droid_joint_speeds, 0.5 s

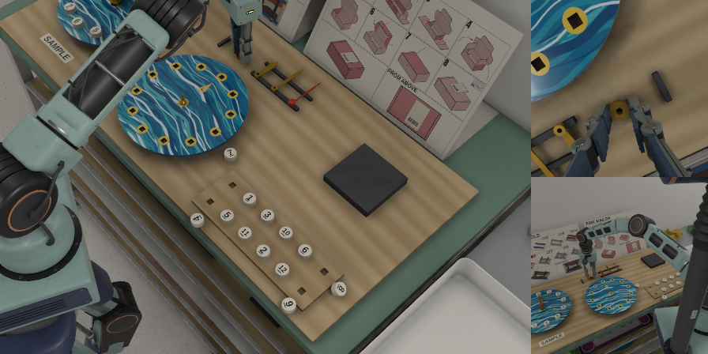R joints -28 70 32 52 -33 65 -132, 532 438 34, -1 0 -100, -12 99 0, 25. Torso joints 427. Base. Camera 187 -651 1192, 20 53 -83, 94 -35 0

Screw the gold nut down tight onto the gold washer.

[0.01, -0.05, 0.01, 0.03, 0.01, 0.03, -0.01, 0.87, 0.000, 0.000, 0.000, 0.000]
